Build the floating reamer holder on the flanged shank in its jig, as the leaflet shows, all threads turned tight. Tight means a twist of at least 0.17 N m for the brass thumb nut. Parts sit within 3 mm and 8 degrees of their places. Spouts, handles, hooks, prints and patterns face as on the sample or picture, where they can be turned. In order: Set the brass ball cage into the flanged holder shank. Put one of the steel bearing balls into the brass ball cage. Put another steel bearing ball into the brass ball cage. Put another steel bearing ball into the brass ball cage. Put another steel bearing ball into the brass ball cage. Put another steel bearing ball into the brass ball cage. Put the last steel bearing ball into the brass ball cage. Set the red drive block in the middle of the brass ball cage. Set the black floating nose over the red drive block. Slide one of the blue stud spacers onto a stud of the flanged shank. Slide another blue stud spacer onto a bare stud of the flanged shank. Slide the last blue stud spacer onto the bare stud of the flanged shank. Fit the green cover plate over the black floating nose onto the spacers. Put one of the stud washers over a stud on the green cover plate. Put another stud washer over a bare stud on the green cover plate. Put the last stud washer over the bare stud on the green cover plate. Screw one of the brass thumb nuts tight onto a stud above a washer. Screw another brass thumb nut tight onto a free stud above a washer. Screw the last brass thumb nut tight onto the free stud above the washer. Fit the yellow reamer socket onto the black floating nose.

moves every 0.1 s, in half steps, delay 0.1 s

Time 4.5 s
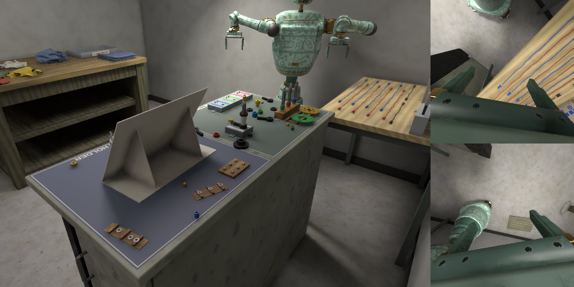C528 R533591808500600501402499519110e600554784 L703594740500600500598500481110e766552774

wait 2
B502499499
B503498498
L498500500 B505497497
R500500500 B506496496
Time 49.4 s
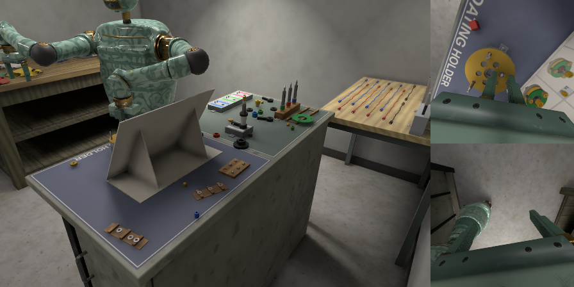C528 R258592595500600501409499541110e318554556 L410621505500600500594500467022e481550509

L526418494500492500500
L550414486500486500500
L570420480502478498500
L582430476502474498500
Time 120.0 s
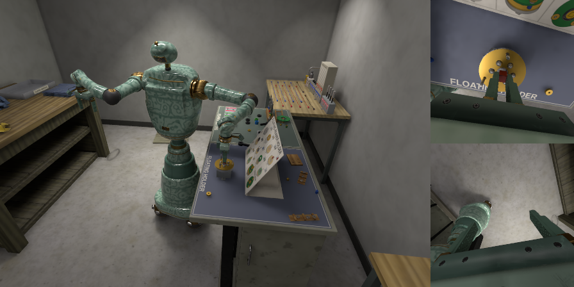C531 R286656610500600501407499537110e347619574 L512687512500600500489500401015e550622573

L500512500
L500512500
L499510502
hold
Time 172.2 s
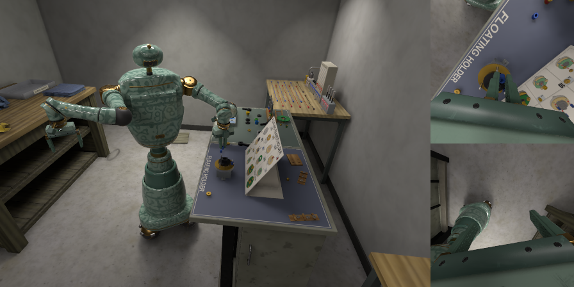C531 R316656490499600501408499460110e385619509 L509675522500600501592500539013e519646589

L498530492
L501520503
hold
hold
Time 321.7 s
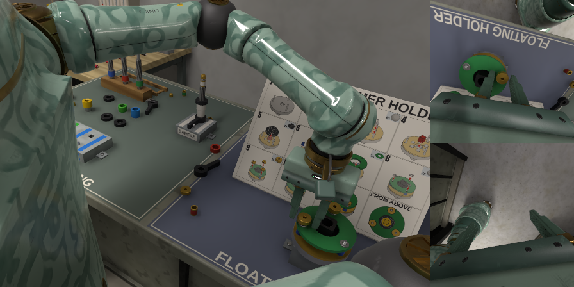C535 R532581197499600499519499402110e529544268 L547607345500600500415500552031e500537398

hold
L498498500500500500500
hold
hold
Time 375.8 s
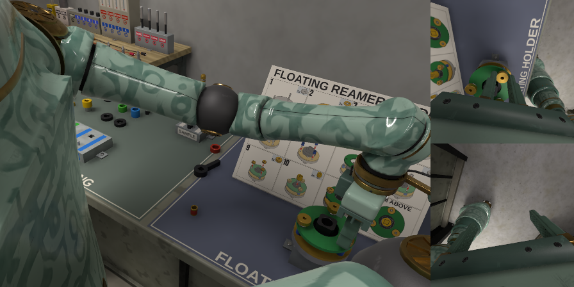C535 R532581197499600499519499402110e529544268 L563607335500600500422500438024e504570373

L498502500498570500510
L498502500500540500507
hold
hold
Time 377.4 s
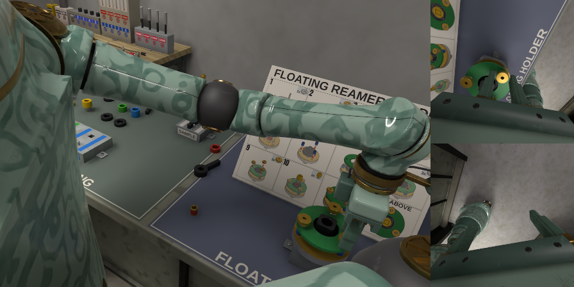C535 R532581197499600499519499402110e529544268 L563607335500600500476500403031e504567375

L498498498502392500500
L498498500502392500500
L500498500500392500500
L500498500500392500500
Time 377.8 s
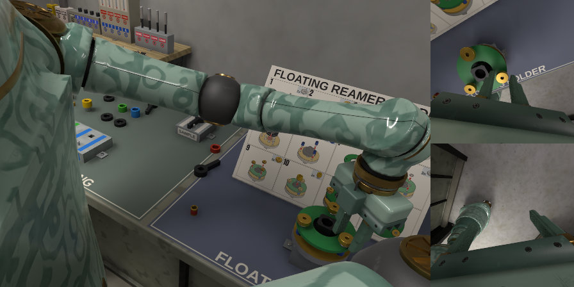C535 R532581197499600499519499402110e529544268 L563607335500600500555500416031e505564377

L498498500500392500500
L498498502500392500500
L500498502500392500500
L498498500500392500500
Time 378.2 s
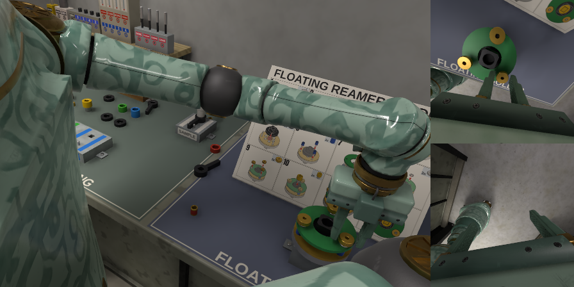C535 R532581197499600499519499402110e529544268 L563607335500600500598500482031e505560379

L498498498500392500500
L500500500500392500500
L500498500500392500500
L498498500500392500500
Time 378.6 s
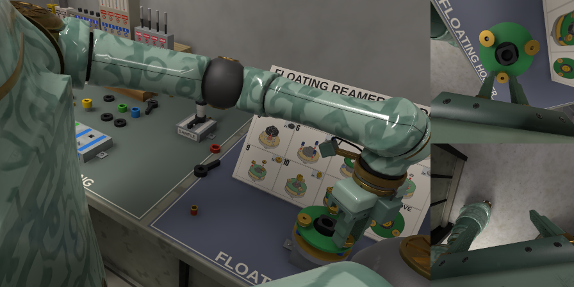C535 R532581197499600499519499402110e529544268 L563607335500600500586500551031e506558380

L498498500500392500500
L498498500500392502500
L500498500500392500500
L500500500500392500500
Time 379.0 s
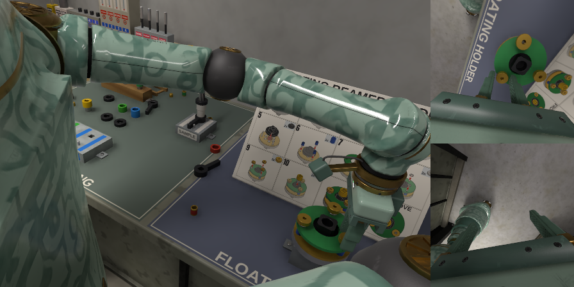C535 R532581197499600499519499402110e529544268 L563607335500600500511500599031e507553381

L500498502500392500500
L498498500500392500500
L498498500500392500500
L498498500500396500500
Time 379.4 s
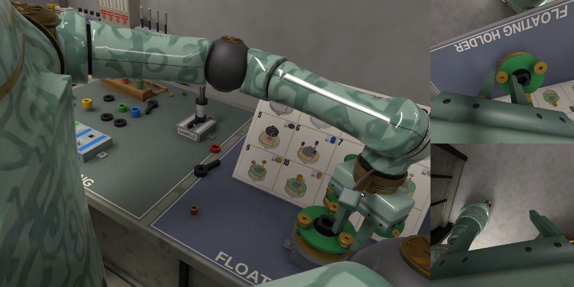C535 R532581197499600499519499402110e529544268 L563607335500600500435500576031e507548381

L500498500500410500500
L500498500500430500500
L498498500500462500500
L498500500500488500500
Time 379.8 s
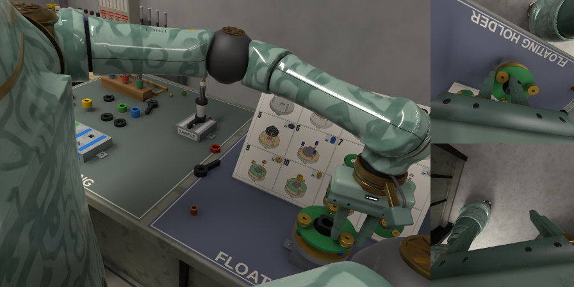C535 R532581197499600499519499402110e529544268 L563606335500600500403500526031e507545381

hold
L500498500500500500469
hold
hold
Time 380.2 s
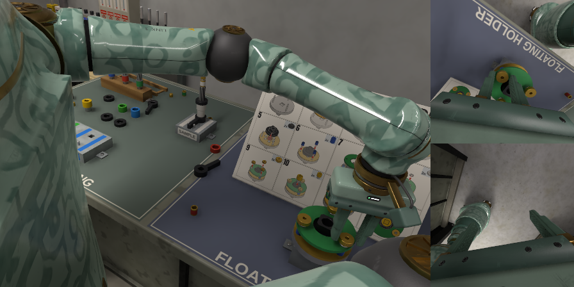C535 R532581197499600499519499402110e529544268 L563607335500600500403500523023e507545381

hold
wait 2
L498498500500528500500
L498498500500558500500
L498498500500582500500
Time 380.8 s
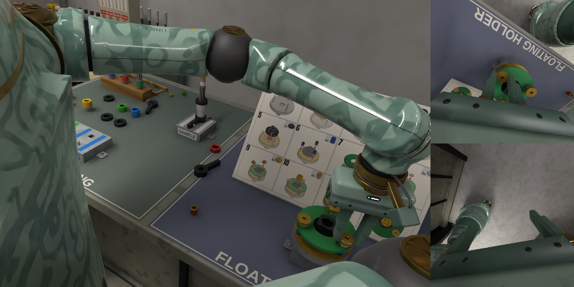C535 R532581197499600499519499402110e529544268 L563607335500600500407500537023e507546381

L498498500498600500500
L498498500498606500500
L498498500500608500500
L498498500500608500500
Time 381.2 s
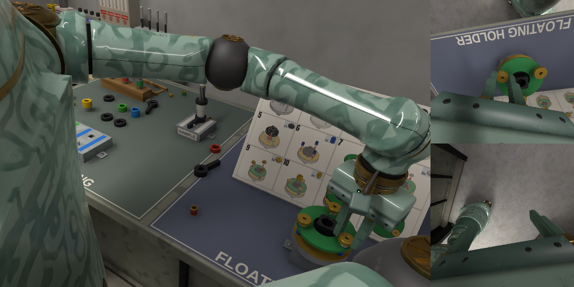C535 R532581197499600499519499402110e529544268 L563607335500600500457500590023e507551381

L498498500500608500500
L498498500500608500500
L498498502498608500500
L498498502498608500500
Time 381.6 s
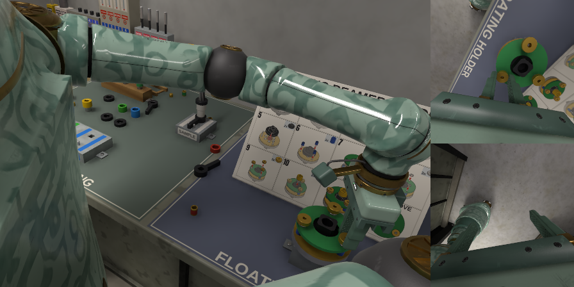C535 R532581197499600499519499402110e529544268 L563607335500600500536500593023e506555380

L498498502500610500500
L498498502500608500500
L498498502500608500500
L498498502500608500500
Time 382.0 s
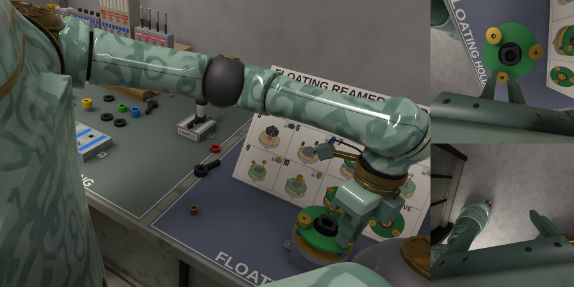C535 R532581196499600499519500402110e529544268 L563607335500600500593500538023e506559379

L498498502500608500500
L498498502500608500500
L498498502500608500500e497522492
L500498502500608500500
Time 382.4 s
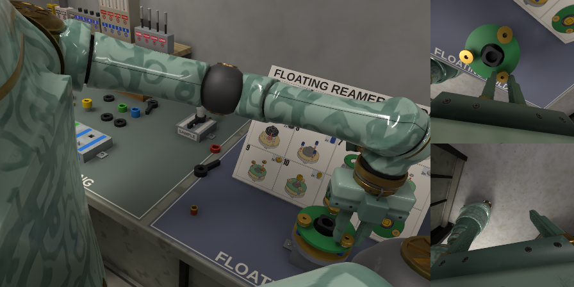C535 R532581196499600499519500402110e529544268 L563607335500600500595500468023e505561378

L500498502500608500500
L500498502498610500500
L500498502498608500500
L500498502500608498500
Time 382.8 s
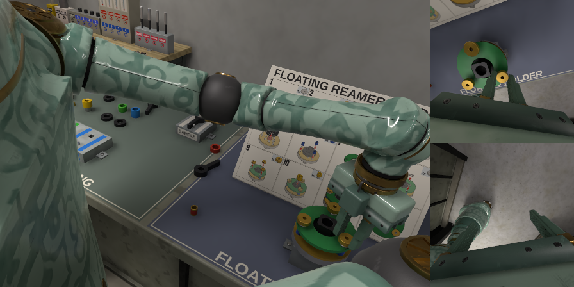C535 R532581196499600499519499402110e529544268 L563607335499600500541500409023e505565376

L498498500500610498500
L498500500500610500500
L498500500498608500500
L498500500498610500500
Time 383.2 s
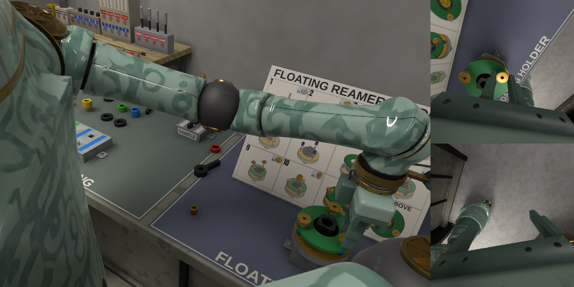C535 R532581197499600499519499402110e529544268 L563606335500600500453500412025e504569374

L498500500500606500500
L498500500500590500500
L498500500500572500500
L498500500500540502500
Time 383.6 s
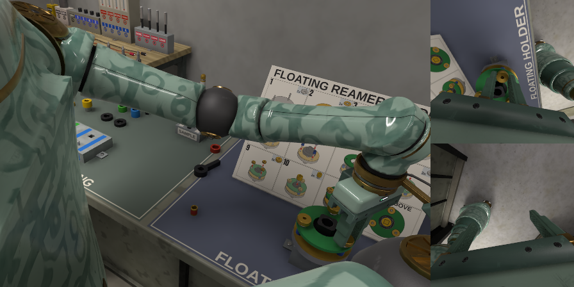C535 R532581197499600499519499402110e529544268 L563607336500600500406500465025e504571373

L498500500500514502500
hold
hold
L498500498500500500510
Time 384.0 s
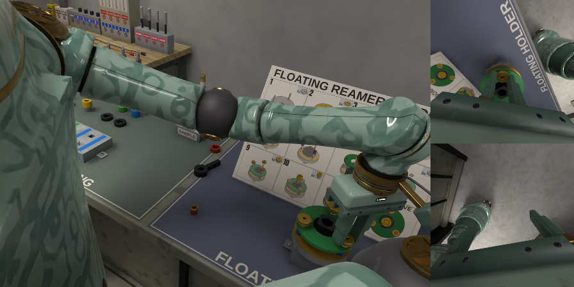C535 R532581197499600499519499402110e529544268 L563607336500600500403500477024e504571372

L498500498500500500508
hold
hold
L500496502
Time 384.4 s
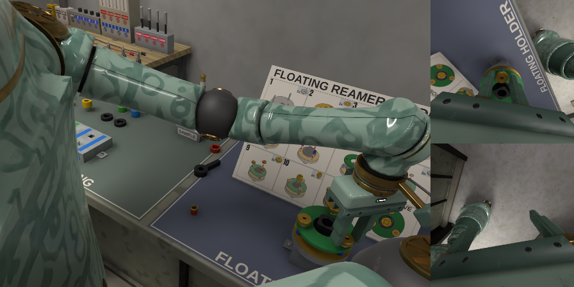C535 R532581197499600499519499402110e529544268 L563607335500600500403500477031e504571372

L500486502
L496476501e502492502
L484468512500492500500
L468468528500484500500
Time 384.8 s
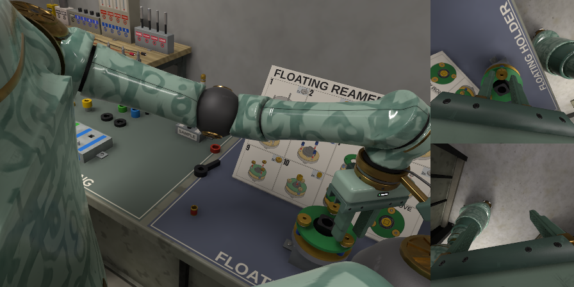C535 R532581196499600499519500402110e529544268 L562602336500600500403500474031e504569374

L449480549500474500500
L431496563500468500500
L422504570500464502500
L420506570500462502500
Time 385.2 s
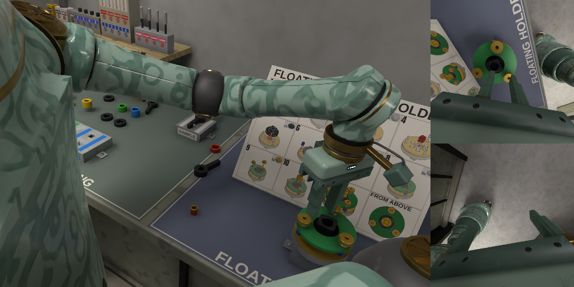C535 R532581197499600499519500402110e529544268 L549600349501600500411501454031e497569395

L420506570500462502500
L420506570500462502500
L420506570500462502500
L420506570500462502500
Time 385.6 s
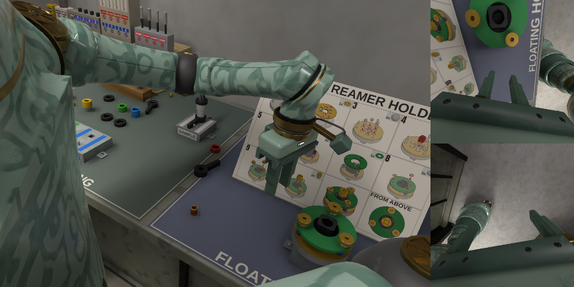C535 R532581197499600499519500402110e529544267 L532602364501600500428501431031e483567414

L420506570500462502500e418492569
L420506570500462502500e413492563
L420506570500462502500
L420506570500462502500
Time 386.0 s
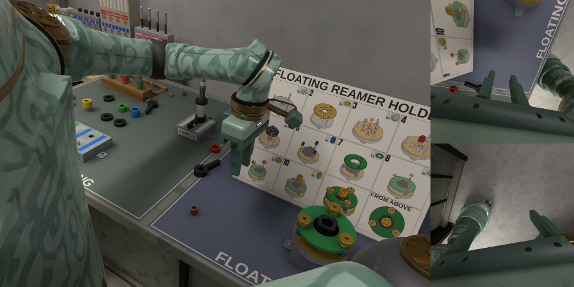C535 R532581197499600499519500402110e529544268 L515603379501600500450500413031e464565428

L420506570500462502500
L419506572500462502500
L421504572502462502500
L422504570502462502500
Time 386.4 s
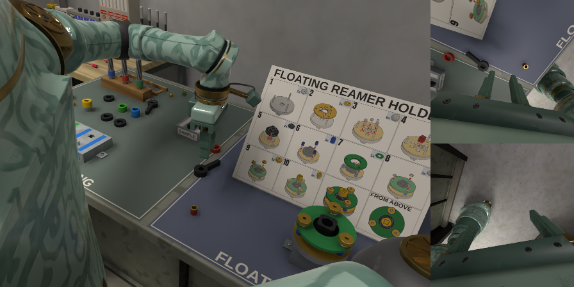C535 R532581197499600499519500402110e529544268 L498605394500600500477500403031e440556438

L422506568500464500500
L422504568500464500509
L422504568500464500500
L422504568500462500500
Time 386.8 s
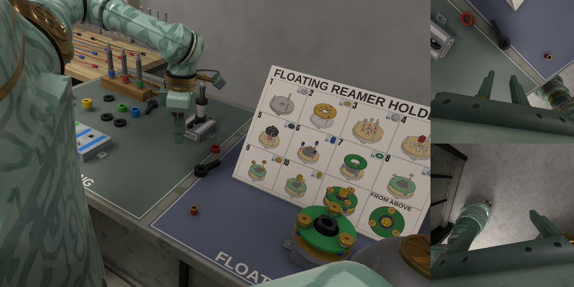C535 R532581197499600499519500402110e529544268 L483606407500600500501500400041e421540439

L422504570500462500500
L422504570500462502500e429432460
L422504570502464502500e439448459
L422504568502464500500e445458458
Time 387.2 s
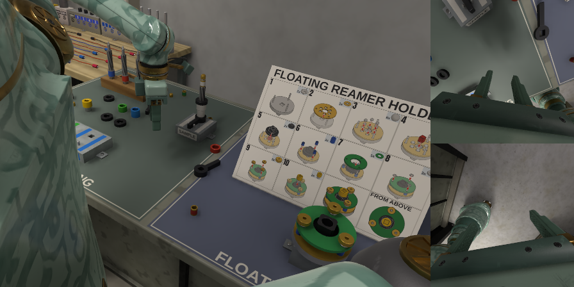C535 R532581197499600499519499402110e529544267 L464607424500600500532500405040e400518429

L422504568500462500500e451466461
L422504568500462500500e459474464
L422506570502464502500e464482469
L422506568502464502500
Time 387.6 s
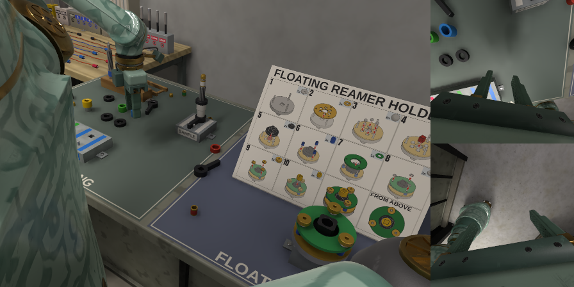C535 R532581197499600499519500402110e529544268 L447609439500600500557500418040e391512421

L422504568500464500500
L422504568500464500500
L422504568502462500500
L422504568502462502500
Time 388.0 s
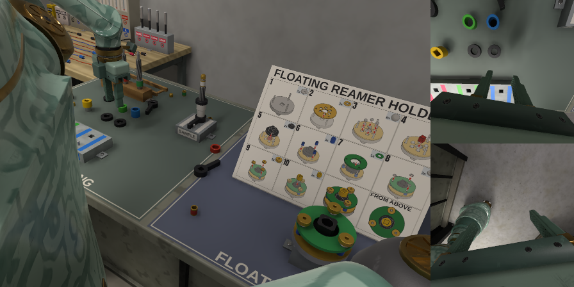C535 R532581197499600499519500402110e529544268 L430610454500600500578499437040e386511417

L422504568500464502500
L422506568500464500500
L424506566502464500500
L426508564502464502500
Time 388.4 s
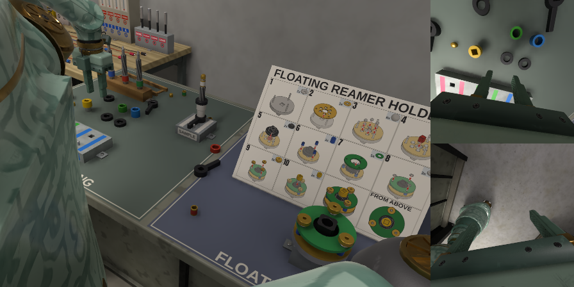C535 R532581197499600499519500402110e529544268 L413611469500600499592499461040e384515417

L436520556502470502500
L452532544502478500500
L474534525502488500500
L493530507
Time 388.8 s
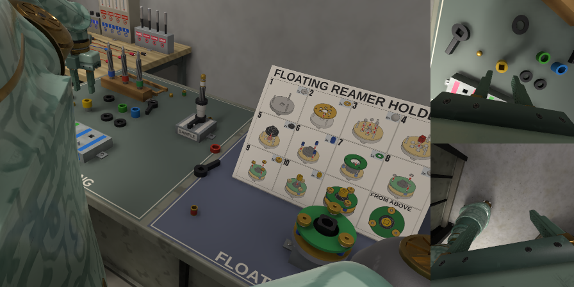C535 R532581197499600499519499402110e529544268 L402617479500600500598500478040e385522421

L500518498
hold
L502500500500500500500
hold
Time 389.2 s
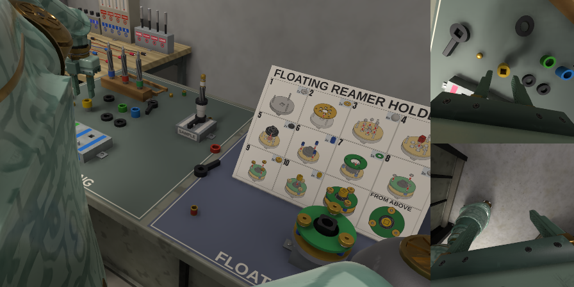C535 R532581197499600499519499402110e529544268 L402620479500600500598500478040e386523422

hold
L502508500
L504516503
L503520505
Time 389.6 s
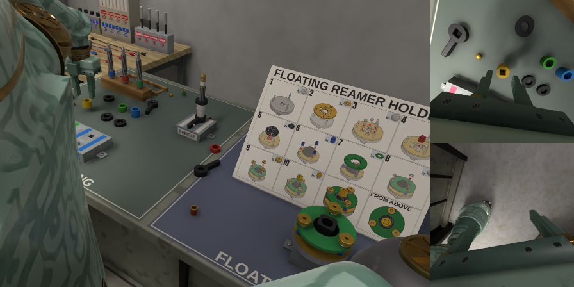C535 R532581197499600499519499402110e529544268 L403622479500600500598500478040e386524423

L502522502e499520506
L500520500e495522503
L498516500e496518501
L498514500
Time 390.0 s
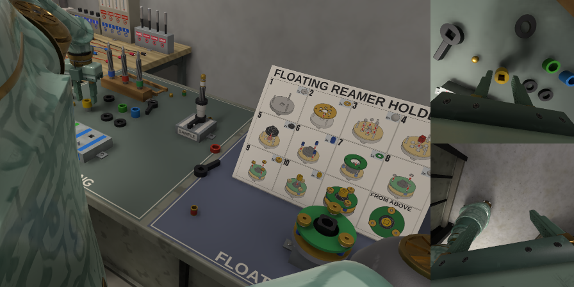C535 R532581197499600499519499402110e529544268 L403626480500600500598500478040e386529423

L500512498
L500506500
L500502500
hold
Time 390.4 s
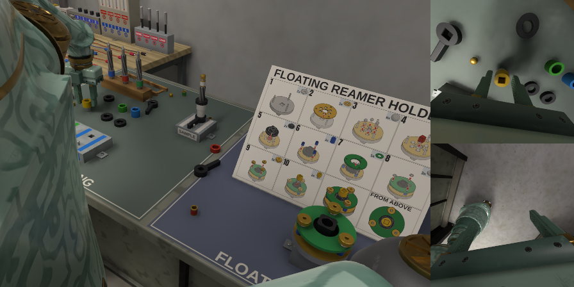C535 R532581197499600499519499402110e529544268 L403628480500600500598500478040e386530424

L500500498500500500460
hold
L500498500
hold
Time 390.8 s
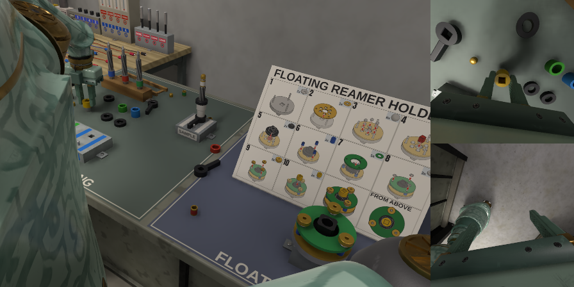C535 R532581197499600499519499402110e529544268 L403628479500600500598500478029e386530424

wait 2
L500484500
L500466500
L500440498
L505420493500502500500
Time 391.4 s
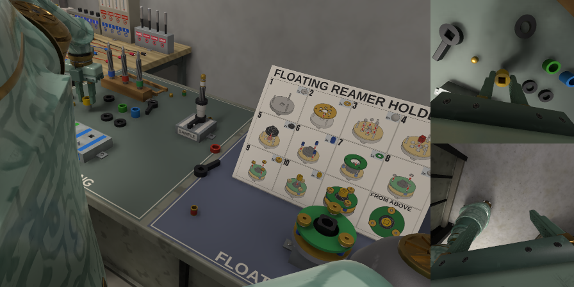C535 R532581197499600499519499402110e529544268 L403623480500600500598500478029e385526422

L532428472500512500500
L560450448498524500500
L576472434498530500500
L583484429498532498500
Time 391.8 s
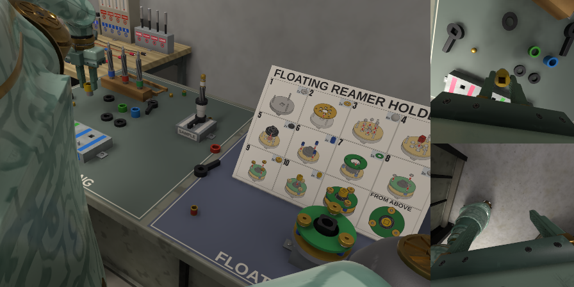C535 R532581197499600499519499402110e529544268 L410610474499600500595501469029e383518418

L587490427498532498500
L585490427498532500500
L585490425498532500500
L585490425500532498500
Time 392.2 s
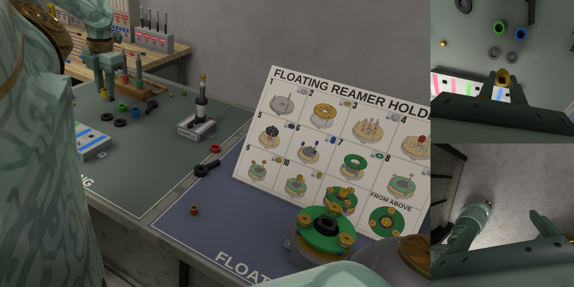C535 R532581197499600499519499402110e529544268 L430607456499600500583501445029e385512417

L585490425500534498500
L585490427498534500500
L585490427498532500500
L587490427498532500500
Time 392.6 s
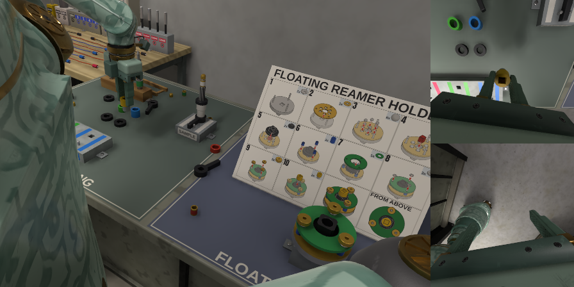C535 R532581197499600499519499402110e529544268 L449605440499600500567501426029e392512421

L585490427498532498500
L585490427498532498500e551538541
L585488427498532500500e560552547
L585488427500532500500e570564548
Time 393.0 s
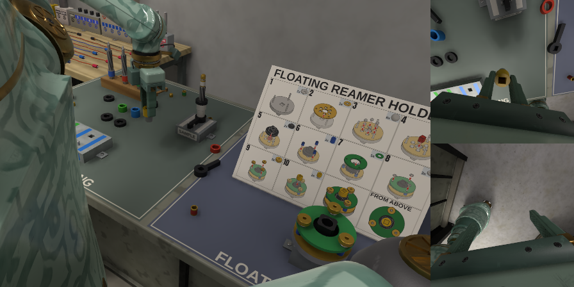C535 R532581197499600499519499402110e529544268 L467602424500600500547500412029e404519431

L585490425500532498500
L583490427498532498500
L583490427498532500500
L583490427498532500500
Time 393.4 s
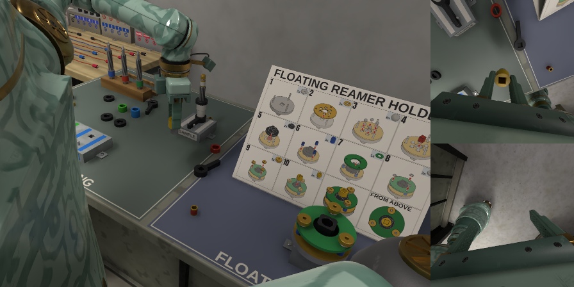C535 R532581197499600499519499402110e529544268 L485600408500600500524500403029e423542439

L585490427500532500500e629622490
L585488427500534500500e633586474
L585488425502534498500e630552464
L585488425500534498500
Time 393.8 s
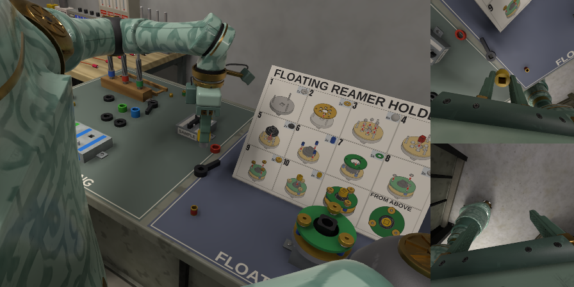C535 R532581197499600499519499402110e529544268 L504598392499600499500499400029e452562434

L583488425500534500500
L583490427500532500500e606502448
L583490429500532498500e597494445
L583488427498532498500e587488439
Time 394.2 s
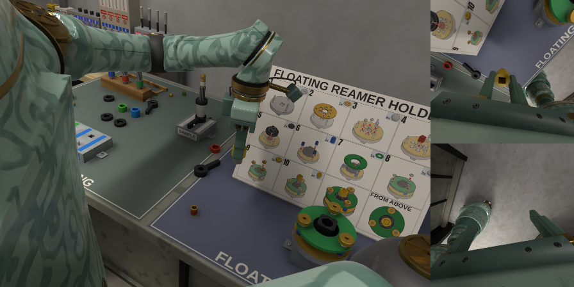C535 R532581197499600499519499402110e529544268 L523595376499600500475500403029e476563422

L583488427498532498500e582490433
L581490428498534498500e577490426
L581492428498534500500e570488421
L582492431498532498500
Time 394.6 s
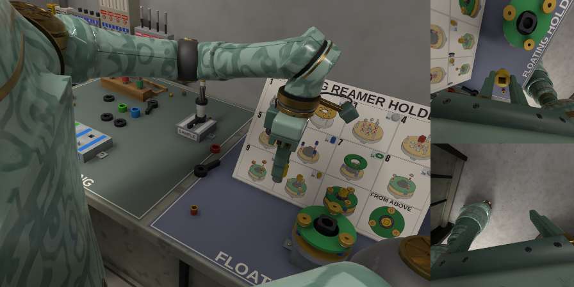C535 R532581197499600499519499402110e529544268 L541593360499600500452500413029e493559406

L569506439500526498500
L553522453500520498500
L530532476498512498500
L509534495
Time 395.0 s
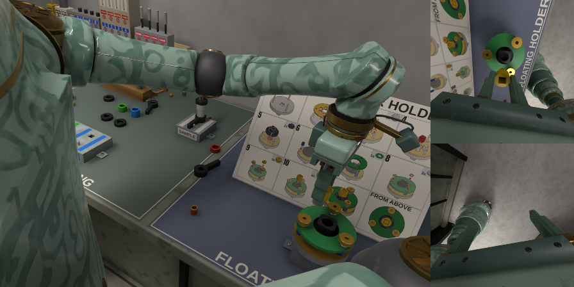C535 R532581196499600499519499402110e529544268 L555595347499600500437500423029e501562391

L497522504
hold
hold
hold
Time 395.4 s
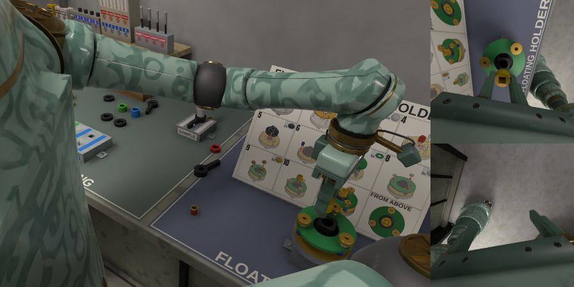C535 R532581197499600499519499402110e529544268 L555599348500600500436500423029e500565391

L506500497
L511500491500502500500
L514500488
L512502489
